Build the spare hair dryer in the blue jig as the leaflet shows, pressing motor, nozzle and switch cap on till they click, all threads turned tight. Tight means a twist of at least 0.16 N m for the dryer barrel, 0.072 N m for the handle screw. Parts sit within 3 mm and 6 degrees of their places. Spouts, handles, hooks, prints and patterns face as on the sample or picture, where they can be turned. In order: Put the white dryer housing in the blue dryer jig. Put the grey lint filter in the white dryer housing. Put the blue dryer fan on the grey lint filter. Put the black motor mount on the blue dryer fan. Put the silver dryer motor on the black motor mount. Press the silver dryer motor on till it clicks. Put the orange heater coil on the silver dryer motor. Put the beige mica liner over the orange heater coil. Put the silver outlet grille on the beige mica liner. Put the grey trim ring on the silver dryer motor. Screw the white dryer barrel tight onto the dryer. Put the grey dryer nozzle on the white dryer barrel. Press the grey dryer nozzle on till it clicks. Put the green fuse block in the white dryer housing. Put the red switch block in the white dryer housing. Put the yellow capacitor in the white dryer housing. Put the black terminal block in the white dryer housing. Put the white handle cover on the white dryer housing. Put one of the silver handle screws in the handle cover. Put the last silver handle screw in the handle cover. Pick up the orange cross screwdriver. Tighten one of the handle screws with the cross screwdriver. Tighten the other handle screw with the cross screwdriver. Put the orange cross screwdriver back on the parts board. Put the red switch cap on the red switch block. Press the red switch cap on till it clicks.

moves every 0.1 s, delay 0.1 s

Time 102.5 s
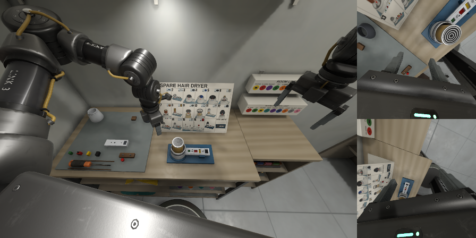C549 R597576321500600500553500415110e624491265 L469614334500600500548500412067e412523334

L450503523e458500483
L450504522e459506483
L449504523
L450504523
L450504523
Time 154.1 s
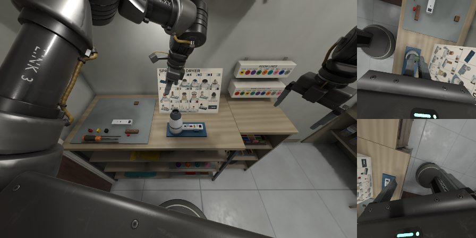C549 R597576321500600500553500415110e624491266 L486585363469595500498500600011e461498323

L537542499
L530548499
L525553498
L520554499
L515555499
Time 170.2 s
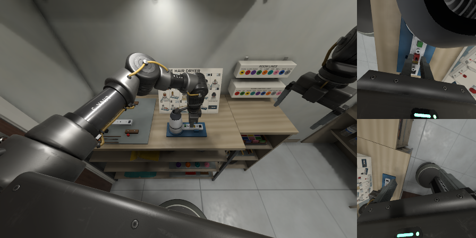C549 R597576321500600500553500415110e624491265 L517644363500600500498500600020e468548337

L489452499
L481450499499500500500
L473453499
L465458500499500500512
L457466500e457467499
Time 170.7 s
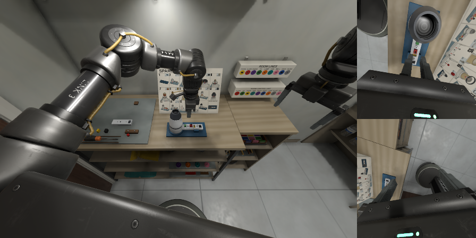C549 R597576321500600500553500415110e624491266 L510620363500600500498500600020e457530338

L452476499e454472498
L447488499
L445500499
L446510499
L446516499
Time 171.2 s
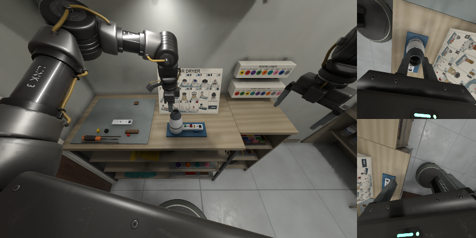C549 R597576321500600500553500415110e624491266 L485610362500600500498500600032e432520337

L446518498
L446516498
L446515498
L445514497500501500500
L446513497
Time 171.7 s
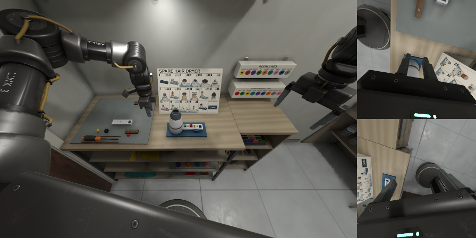C549 R597576321500600500553500415110e624491266 L457619361500600500498500600032e407525334

L446512498
L445512498
L446511497
L445511497
L445511498
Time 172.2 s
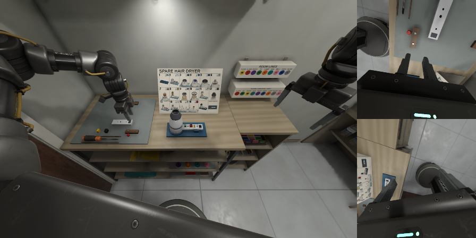C549 R597576321500600500553500415110e624491265 L428625359500600500499500600032e385530324

L445512498
L446513497
L446514497
L446515497e475518477
L447517498e478520479
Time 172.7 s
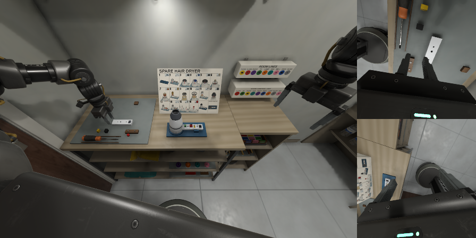C549 R597576321500600500553500415110e624491266 L400632357501600499499501600032e369537311

L449521498e483518483
L455525498e488516488
L465528498e493516493
L480524499e497512498
L492517500501500501500e500510500
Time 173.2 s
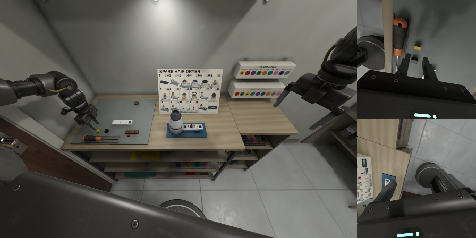C549 R597577321500600500553500415110e625491266 L375644356501600499499501600032e361547304

L498508500e500504500
hold
hold
hold
hold
